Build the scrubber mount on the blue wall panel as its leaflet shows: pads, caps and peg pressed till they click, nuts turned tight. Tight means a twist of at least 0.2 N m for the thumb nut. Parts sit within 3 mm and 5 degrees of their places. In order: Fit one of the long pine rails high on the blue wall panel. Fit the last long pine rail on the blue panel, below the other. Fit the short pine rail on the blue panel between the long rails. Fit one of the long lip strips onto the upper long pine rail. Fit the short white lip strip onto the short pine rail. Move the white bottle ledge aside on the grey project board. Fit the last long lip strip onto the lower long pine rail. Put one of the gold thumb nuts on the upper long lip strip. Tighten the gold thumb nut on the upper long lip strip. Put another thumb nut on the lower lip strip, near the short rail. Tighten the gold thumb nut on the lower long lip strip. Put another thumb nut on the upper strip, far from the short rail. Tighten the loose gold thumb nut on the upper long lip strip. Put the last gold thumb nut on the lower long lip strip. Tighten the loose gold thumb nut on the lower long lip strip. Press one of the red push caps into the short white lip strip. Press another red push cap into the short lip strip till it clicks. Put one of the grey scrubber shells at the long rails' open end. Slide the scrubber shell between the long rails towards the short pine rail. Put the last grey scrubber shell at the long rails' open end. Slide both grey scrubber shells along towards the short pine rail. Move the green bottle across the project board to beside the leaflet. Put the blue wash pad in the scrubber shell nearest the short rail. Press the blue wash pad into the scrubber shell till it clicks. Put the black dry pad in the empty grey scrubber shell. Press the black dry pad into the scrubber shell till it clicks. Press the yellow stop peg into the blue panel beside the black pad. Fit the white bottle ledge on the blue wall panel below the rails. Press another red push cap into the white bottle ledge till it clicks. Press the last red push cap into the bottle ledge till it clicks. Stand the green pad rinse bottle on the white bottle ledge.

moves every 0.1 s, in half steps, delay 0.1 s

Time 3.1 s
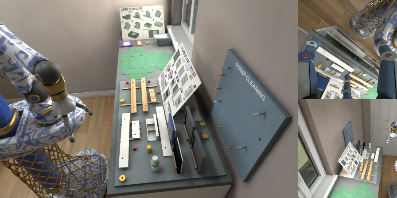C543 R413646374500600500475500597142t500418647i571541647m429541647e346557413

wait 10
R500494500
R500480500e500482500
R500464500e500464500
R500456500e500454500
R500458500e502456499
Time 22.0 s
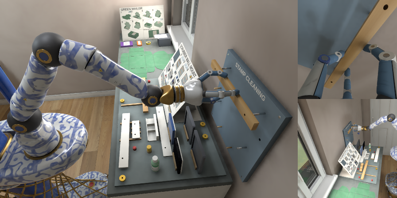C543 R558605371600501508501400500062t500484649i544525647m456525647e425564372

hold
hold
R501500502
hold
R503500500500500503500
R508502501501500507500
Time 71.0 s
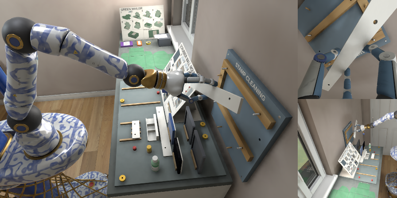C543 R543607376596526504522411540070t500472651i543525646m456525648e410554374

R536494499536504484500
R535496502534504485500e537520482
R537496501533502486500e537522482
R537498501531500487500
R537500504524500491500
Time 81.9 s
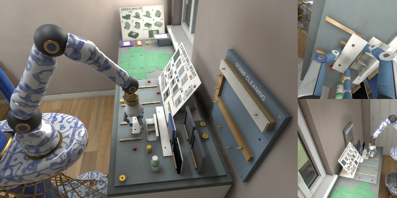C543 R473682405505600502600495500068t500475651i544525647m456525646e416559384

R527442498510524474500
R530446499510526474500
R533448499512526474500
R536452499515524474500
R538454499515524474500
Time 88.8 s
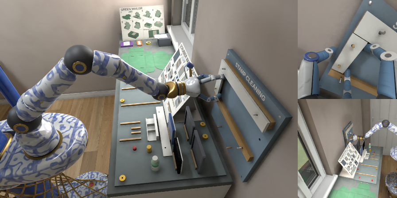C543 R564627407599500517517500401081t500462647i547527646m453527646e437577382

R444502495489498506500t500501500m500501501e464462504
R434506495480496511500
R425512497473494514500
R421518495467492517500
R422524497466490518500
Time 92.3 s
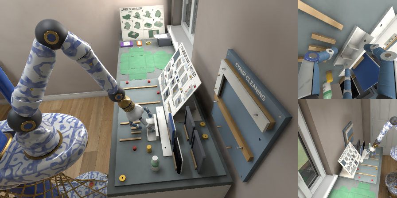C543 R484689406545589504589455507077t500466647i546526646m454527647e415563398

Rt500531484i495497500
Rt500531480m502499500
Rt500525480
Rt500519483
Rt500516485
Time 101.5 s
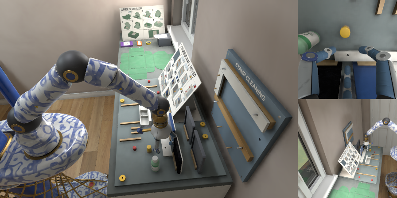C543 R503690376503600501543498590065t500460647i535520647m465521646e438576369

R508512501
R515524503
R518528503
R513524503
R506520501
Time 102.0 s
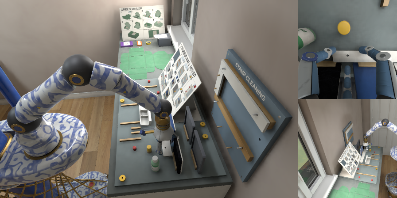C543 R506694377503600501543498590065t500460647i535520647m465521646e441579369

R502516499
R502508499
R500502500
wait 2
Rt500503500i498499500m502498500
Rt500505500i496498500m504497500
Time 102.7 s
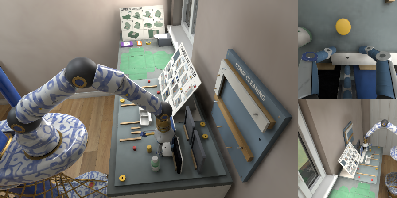C543 R506697377503600501543498590065t500460647i535520646m465521646e442581369

hold
Rt500503499i496498499m504498499
Rt500506498i492495498m507496498
hold
Rt500505499m507496499
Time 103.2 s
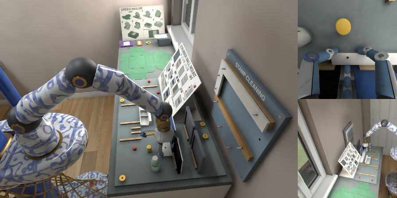C543 R506697377503600501543498590052t500466646i529516645m469518646e442581369

Rt500504500i495498500m507496499
Rt500504500i496499500
R492502499
R483502498t500501500i499501500m504498500
R477504498t500499500i501502500m503498500
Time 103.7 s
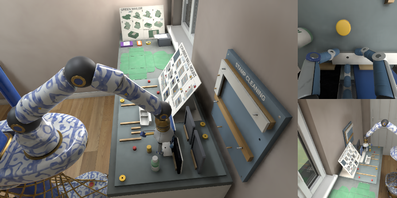C543 R506696377504600501543498590046t500470646i525514645m471517646e442581369

R477504498t500500501i501501500
R477506498t500495501i505503501m499500500
R477506498
R475504498m501500500
R477504498m504498500
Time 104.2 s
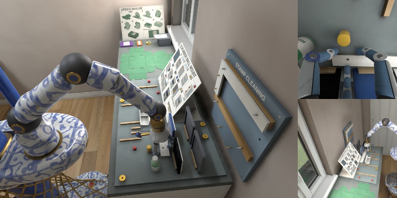C543 R500696376505600501543497590058t500465647i530517646m464521647e439577369

R483504498m507496500
Rm508496500
Rm509495500
R497506500m509495499
Rt500496500i504502500m506497499
Rt500494500i505503500m504498499
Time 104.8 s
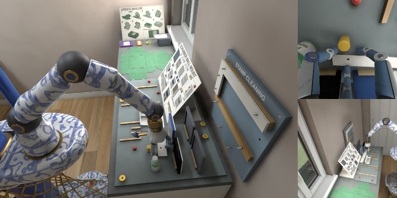C543 R499696376505600501543497590057t500464647i530517646m466520647e438576369

Rt500495500
Rm503499499
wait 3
R497498500
R500492500500502503500m503498500
R509490505499506506500m502499500
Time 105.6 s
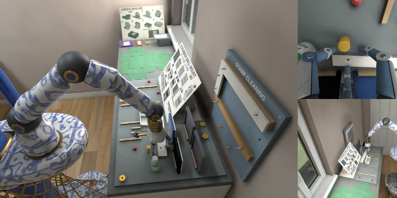C543 R498696376504600501543498590064t500459647i535520646m467520646e438576369

R515494509499508508500m498501500
R514502507499508506500
R508506504500506503500m497501500
R503510500
R500512500
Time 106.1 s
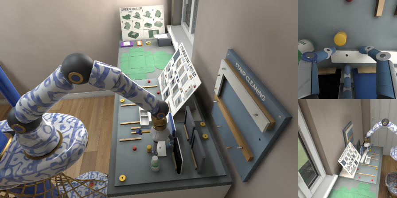C543 R501696377499600500548500588065t500459647i535520646m465520646e441579370

R500508500
hold
hold
R500502500501500502500t500503500i498499500m502499500
R502504499501500504500t500505500i496498500m504498500
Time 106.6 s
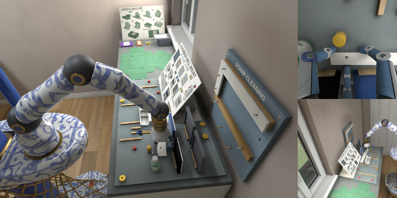C543 R501697377499600500548500588066t500459647i535520646m465520646e441580370

Rt500505500
Rt500504500i496498500
Rt500503500m504498501
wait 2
R497502500t500503499i497498499m503498499
R496500501t500507498i492496498m508496498
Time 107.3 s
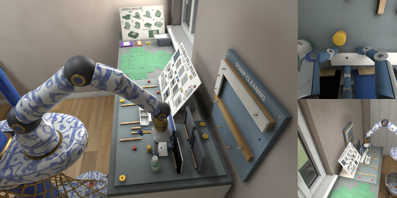C543 R502697377498600501548500588056t500466647i530517646m466519647e441580370

R492500499t500509498i489494497m512493497
R486500499498498501500t500507498m511494497
R482500497500496500500t500505499i494497499m510494498
R480502498500496500500t500501500i499501501m508496499
Rt500499501i501502501m506497499
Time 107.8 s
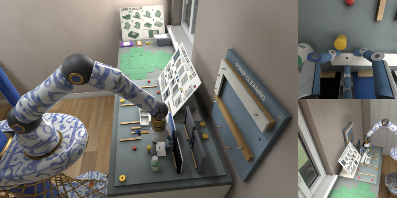C543 R499697377498600500547501588045t500472645i523512644m467519646e440579370

R494502499t500498501i503503501m505497499
Rt500498501i504503501m504498499
Rt500498500
Rt500497500i503503501m503498499
R493502498
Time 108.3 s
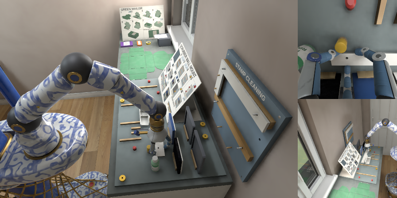C543 R498697377498600500546501589050t500470646i526514645m467519647e440578370

R489500499498498501500m502499500
R492500499
R497500500t500503500i497499499m506497499
Rt500504500i495497499m508496499
hold
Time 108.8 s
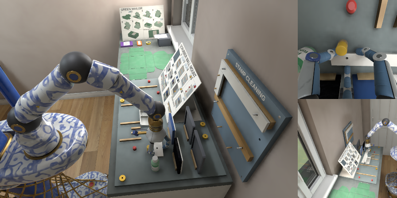C543 R496697377497600499546502589050t500469646i526515646m467519647e439577370

Ri497499500
Rt500499500i501501500m505497499
Rt500493500i507505501m501499499
Rt500490500i510507501m498501500
Rt500490500i510507501m498501500
Ri506504500m498501500
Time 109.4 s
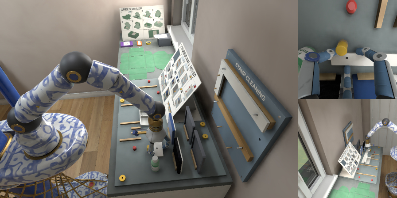C543 R496697377497600499546502589057t500464646i530517646m466519646e439577370

Rt500498500m497501500
R500500500m498501500
Rm498501500
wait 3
R497480500t500501500i498499500m502499500
R497460500t500507499i491495498m509495498
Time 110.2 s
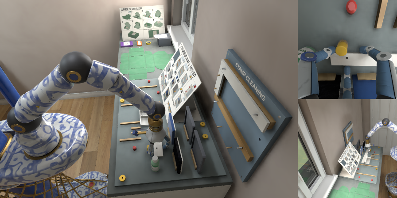C543 R496697377497600499546502589067t500459646i536521646m464521646e439577370

R497438503500506500500t500513498i483490496m517490496
R497426505500514500500t500516496i481489494m520489494
R498416517500526500500t500495501i506503502m494504502
R500416528500534500500
R505430537500538500500
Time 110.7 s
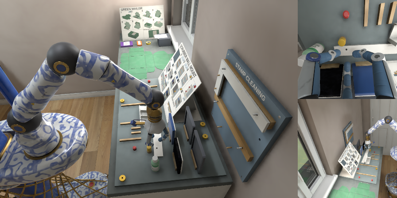C543 R495678379498600500557501582043t500468645i524514644m476514644e430567372

R507446541500540500500
R507464543500540500500
R507474546500538500500
R507486546500538500500
R508496548500538500500
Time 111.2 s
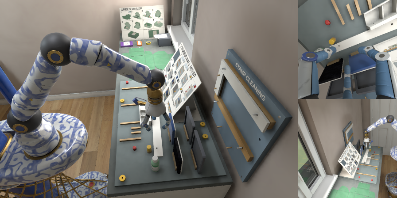C543 R497667389498600500581501559063t500460646i534519647m466520647e427565377

R508506545500538500500
R508518545500540500500
R509534542500540497500
R506550539500538497500
R505570532502536499500
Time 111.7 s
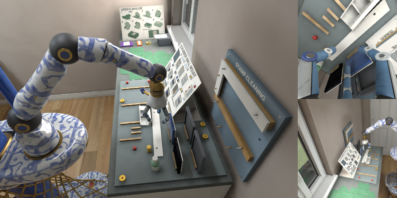C543 R499672402499600500597501523063t500460646i534519647m466520647e431571387

R505584525502532499500
R503576513499520498500
R500556503499510498500
R498530501
R500510500502500499500
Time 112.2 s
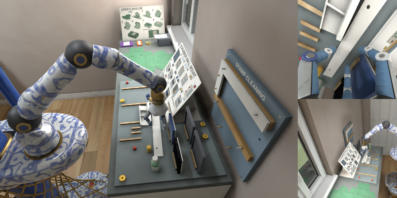C543 R500690406499600499600501503063t500460646i534519647m466520647e436579392

hold
hold
R500512500
R500526500
R500528500
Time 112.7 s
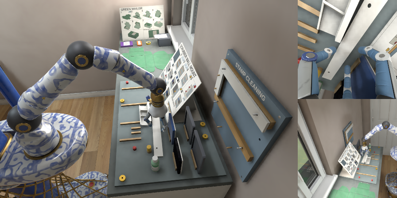C543 R500692407500600500600500503063t500460646i534519647m466520647e437580392

R499522498
R499518498
R500514500
R500508500
hold
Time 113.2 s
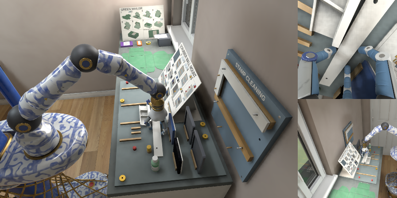C543 R500697407500600500600500503063t500460646i534519647m466520647e439582392

hold
Ri501501500
Rt500502500i498499500m502498500
Rt500508500i493496500m507495500
Rt500512500i490494500m510494500
Rt500505500i489494500m511494500
Ri496497499m504497499
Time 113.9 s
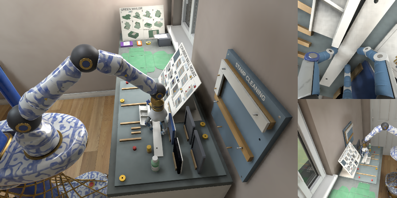C543 R500697407500600500600500503054t500464647i529518647m471518647e439582392

Rt500511496i489492495m511492495
Rt500519493i480487490m519487490
Rt500522492i479485489m521485489
Rt500523492i483485491m517486491
Rt500523492i489485493m511485493
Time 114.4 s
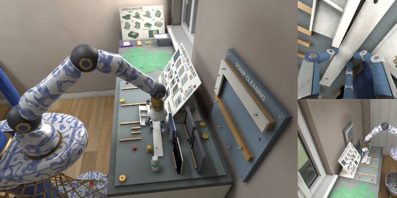C543 R500697407500600500600500503035t500467646i515516643m485516643e439582392

Rt500515495i493489495m507489495
Rt500517494i493488495m506488495
hold
R497506500500500497500
hold
R500504500
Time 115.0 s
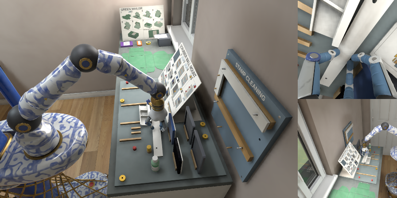C543 R500696407500600500600500503027t500470645i509515641m490515641e439582392

R500500500
R500498500
R497494500
R499492498
R500490500
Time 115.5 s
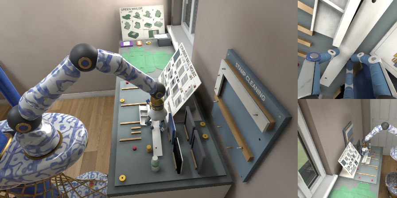C543 R500695407500600500600500503026t500469646i508514641m490513641e438581392

hold
R500496500
hold
hold
R500484500
